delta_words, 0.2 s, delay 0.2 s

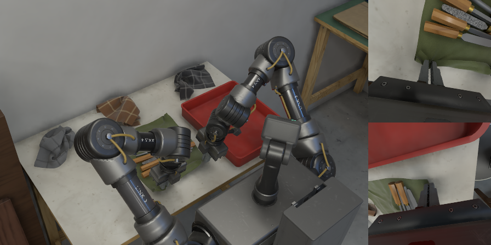R 116 1180 1058, -13 98 16, 59 21 -78, 2. L -25 1177 937, -13 98 17, 80 0 60, 7. Base. Camera 1212, 2 69 72, 100 -3 0

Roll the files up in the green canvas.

R right 10 up 3 near 13 tipnear 1 tipright 1 close 2 L right 4 up 3 near 8 tipnear 1 tipright 1 close 1 B500500500
